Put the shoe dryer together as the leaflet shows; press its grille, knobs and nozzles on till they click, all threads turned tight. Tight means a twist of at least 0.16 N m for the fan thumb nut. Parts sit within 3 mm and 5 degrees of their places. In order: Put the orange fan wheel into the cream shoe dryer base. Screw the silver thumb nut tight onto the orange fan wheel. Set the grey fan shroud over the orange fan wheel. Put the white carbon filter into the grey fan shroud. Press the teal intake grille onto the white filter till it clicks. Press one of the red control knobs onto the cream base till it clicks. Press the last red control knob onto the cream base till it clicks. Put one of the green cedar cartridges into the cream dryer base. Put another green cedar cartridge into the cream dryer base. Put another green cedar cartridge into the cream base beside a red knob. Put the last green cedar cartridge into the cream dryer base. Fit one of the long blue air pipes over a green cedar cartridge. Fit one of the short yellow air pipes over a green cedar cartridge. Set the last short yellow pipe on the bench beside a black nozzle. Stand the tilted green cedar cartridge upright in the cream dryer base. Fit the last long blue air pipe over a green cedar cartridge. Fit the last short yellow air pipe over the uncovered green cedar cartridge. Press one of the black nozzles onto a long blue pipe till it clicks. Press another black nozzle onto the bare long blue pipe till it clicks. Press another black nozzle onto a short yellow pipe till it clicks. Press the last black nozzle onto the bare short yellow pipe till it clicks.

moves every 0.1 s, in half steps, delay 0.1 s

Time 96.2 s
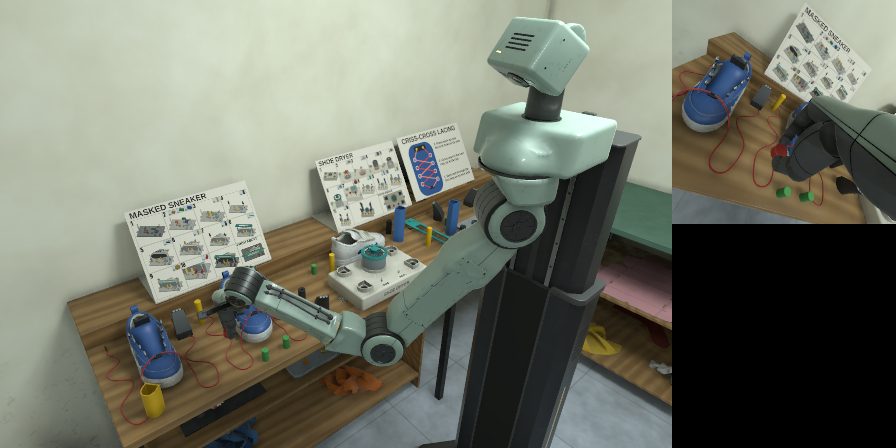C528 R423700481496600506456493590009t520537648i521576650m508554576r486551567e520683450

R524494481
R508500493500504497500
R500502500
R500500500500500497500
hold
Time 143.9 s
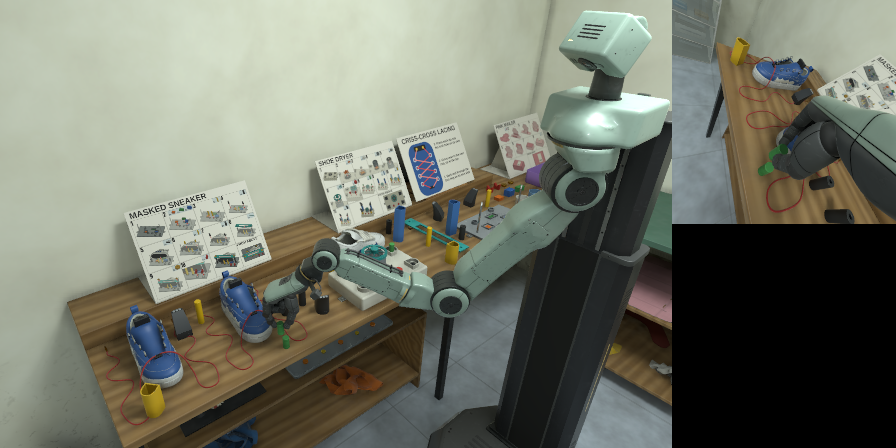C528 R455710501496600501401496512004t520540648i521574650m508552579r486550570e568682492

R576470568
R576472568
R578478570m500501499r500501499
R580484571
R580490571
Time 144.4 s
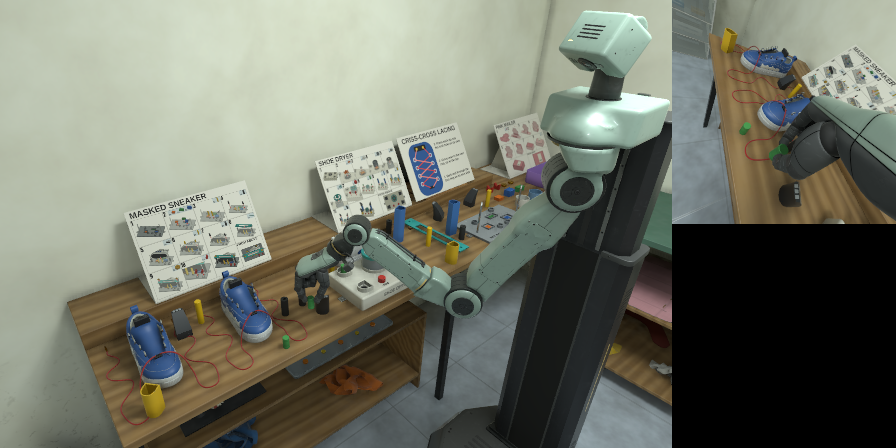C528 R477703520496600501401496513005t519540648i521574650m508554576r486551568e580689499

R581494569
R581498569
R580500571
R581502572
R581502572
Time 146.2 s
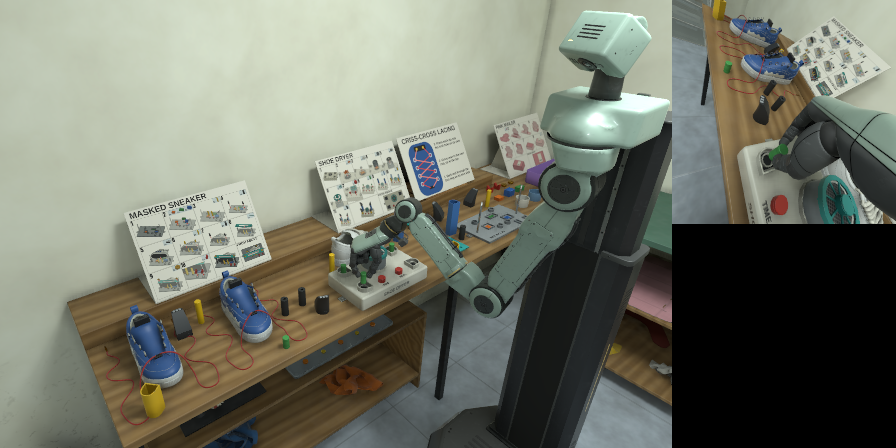C528 R516707554497600501401497513005t519540648i521574650m508554576r486551568e603696507

R506524499
R506518499500500503500
R501506498
R500508500
R500514500
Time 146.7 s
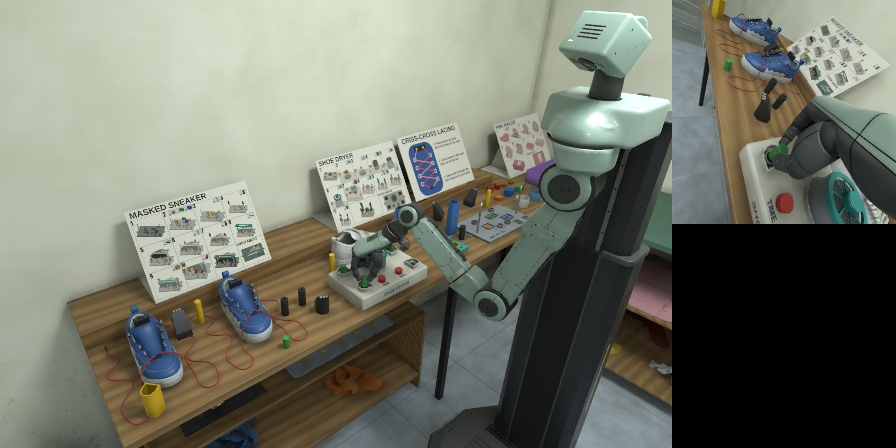C528 R516711554495600501401495514005t519540648i521575650m508554576r486551568e606697505

R500514500
R500510500
R501506498
hold
R500500500
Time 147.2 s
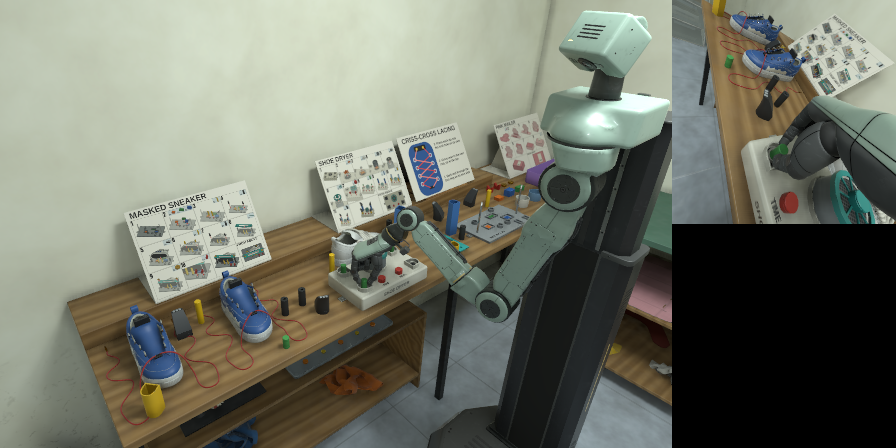C528 R517713554495600501401495514005t519540648i521575650m508554576r486551568e607698504

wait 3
Rt501503499i501496499
R500498500t500499500i500499500
Ri500501500
hold
Rt500499500i500501500
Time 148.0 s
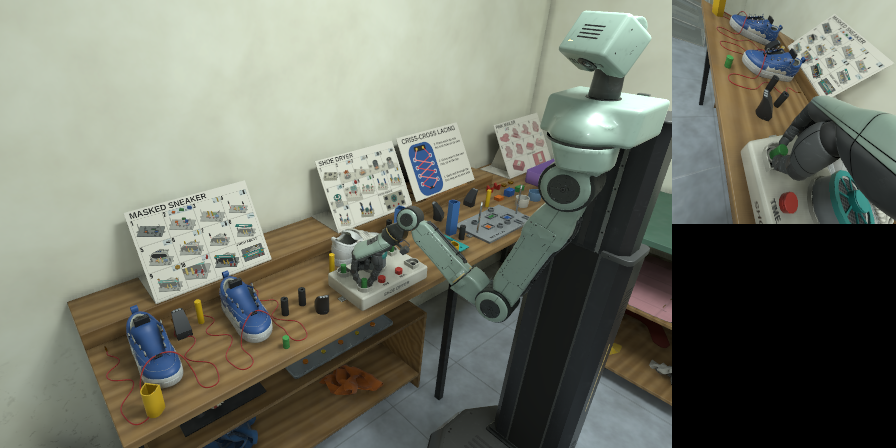C528 R516713554495600501401495514007t519539648i521576650m508554576r486551568e607698504

Ri500501500
R500494500t500494500i499505500m500500501r500500501
R500486500t500490500i498509500m500501504r500498506
R498462499500504500500t500490500i499509500m500499507r500499506
R498440496500508500500t500493500i499505500m500500507r500499506
R487422488500520500500m499500507r500499506
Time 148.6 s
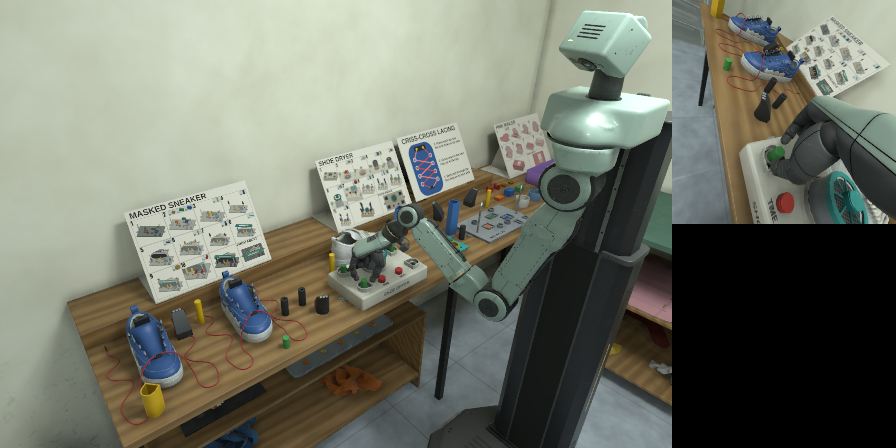C528 R516709554495600501401495515020t519530648i520584650m508554580r486550572e605697505

R471418476500530497500m499499506r500499505
R449438458500534497500r500499504
R434464444500534500500m500499503
R427486437500534500500
R424496434500534500500
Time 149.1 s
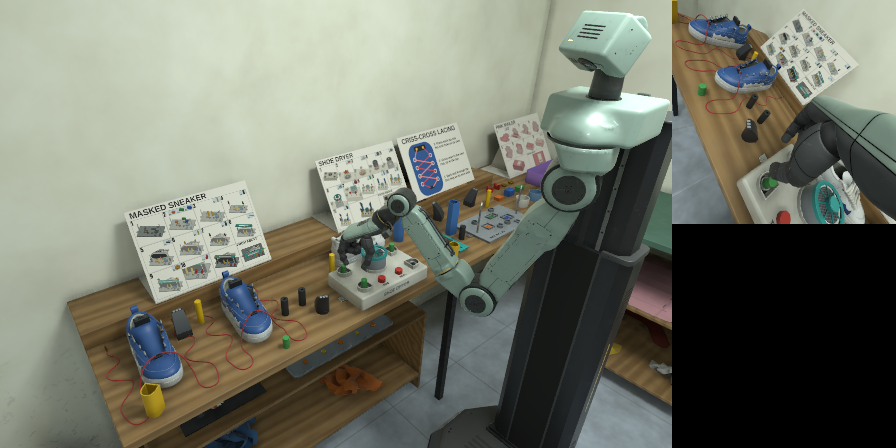C528 R506692546496600502409496541024t519526648i519586650m508552588r486548579e593693505

R424500434500534500500
R424502434500534500500
R424510434500534500500
R424516434500534500500
R426522436500532500500
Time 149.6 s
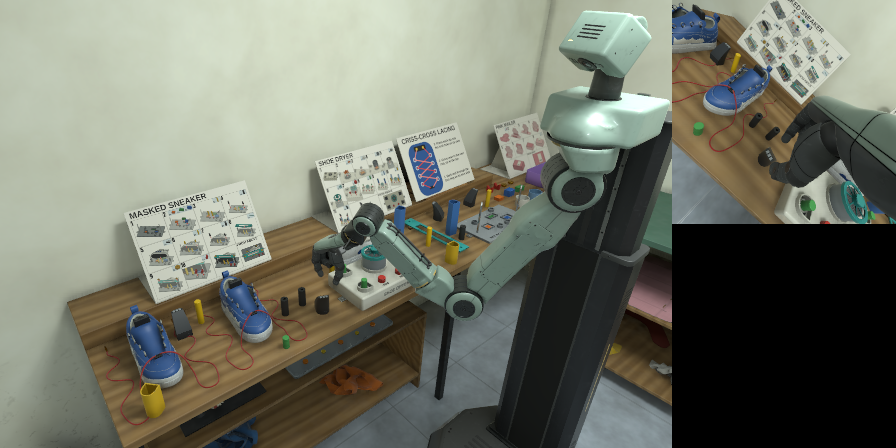C528 R485692527498600502427497569024t519526648i519586650m508552589r486548579e578688495

R429528438502532501500
R432532440502534501500
R434534441499532502500
R441538449499530502500
R449542458499528502500
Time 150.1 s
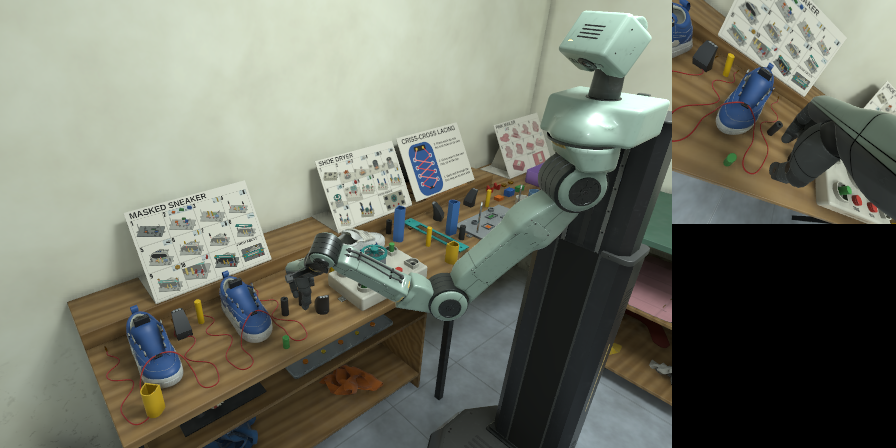C528 R467699512499600503451497587024t519526648i519586650m508552589r486548579e563678485

R460544466499524502500
R475548477499520502500
R488546489500514500500
R497532498
R500518500
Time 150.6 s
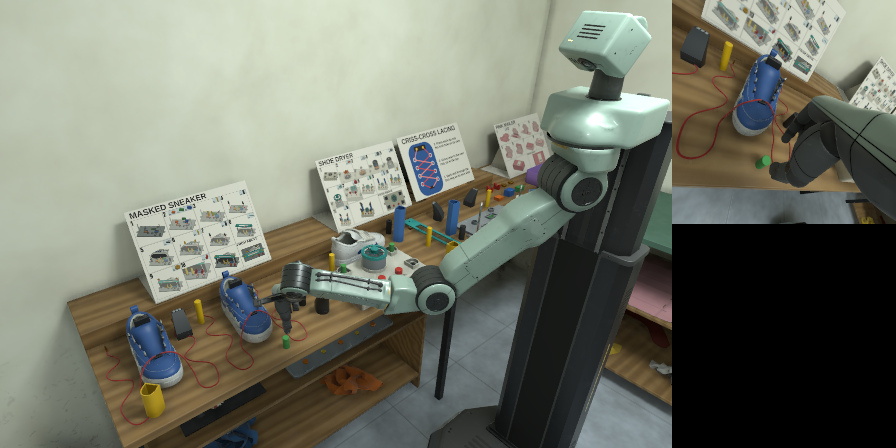C528 R456713502500600503474497596024t519526648i519586650m508552589r486548579e553669479

R500508500499500502500
R500502500
hold
hold
hold
R500524500t500502500i500498500
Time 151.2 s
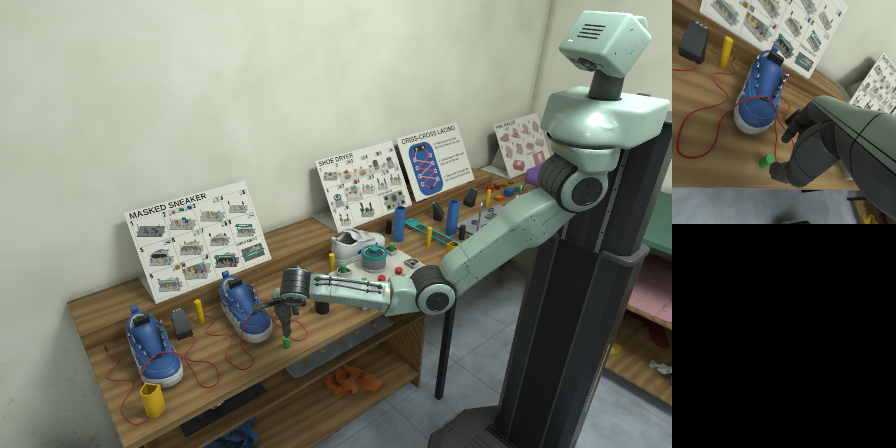C528 R455716502500600502474498597024t519526648i519586650m508552589r486548579e553669479

R501548498t500504500i500496500
R503550500
R500538500t500504500i500495500
R500524500t500503500i500495500
R501512498t500503500
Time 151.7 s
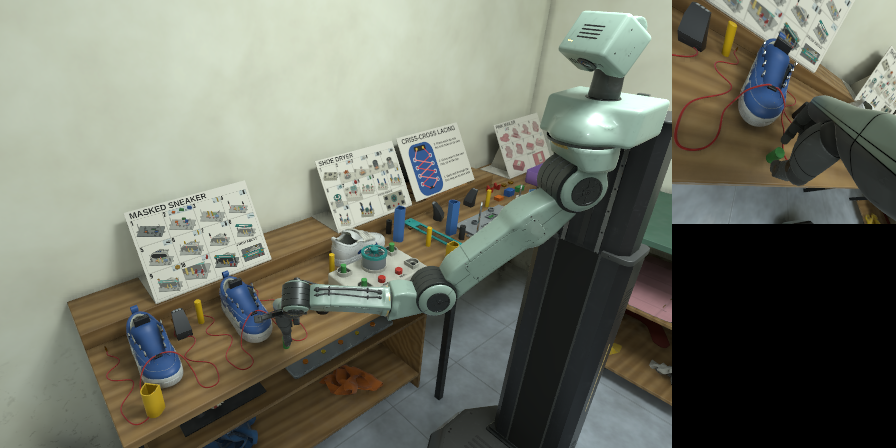C528 R456725502500600502474498596018t519530648i520583650m508552589r486548579e554670479

Rt500503500i501495500
Rt500503500i501495500
Rt500503500i501495500
Rt500503500i500495500
Rt500503500i500495500
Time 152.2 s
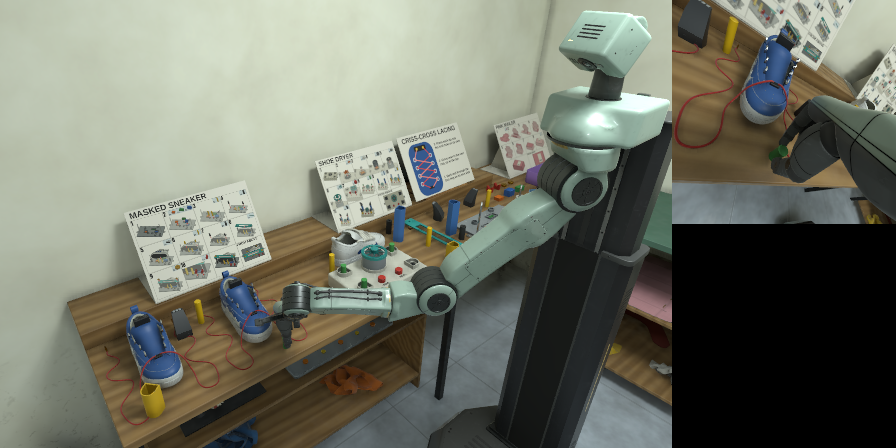C528 R456727502500600502474498596010t519535648i521575650m508552589r486548579e554670479

Rt500504500i500495500
Rt500501500i500498500
Rt501504499i501495498m500500499r500500499
Rt501508498i502492497m500500496r500500496
hold
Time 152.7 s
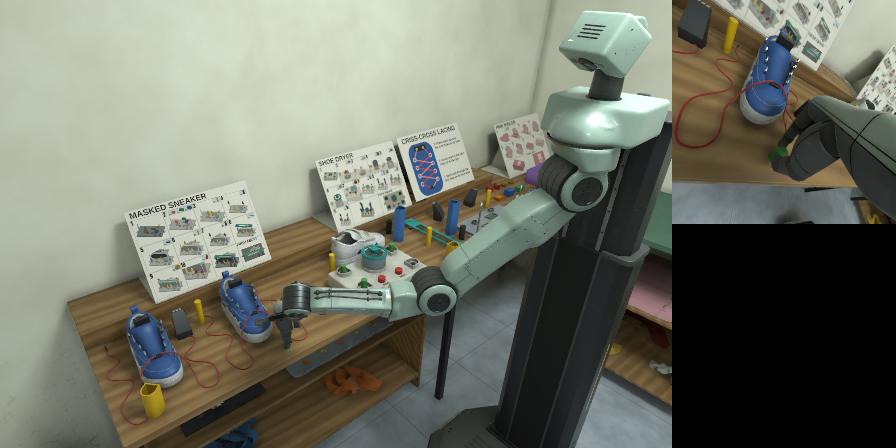C528 R456727502499600502474498596007t519536649i521572650m508552589r486548579e554670479

Rt501510498i501492498m500500496r500500496
Rm500500496r500500497
R505482506m500500496r500500497
R517448515500498500500i501491497m500500496r500501497
R529428524500494500500
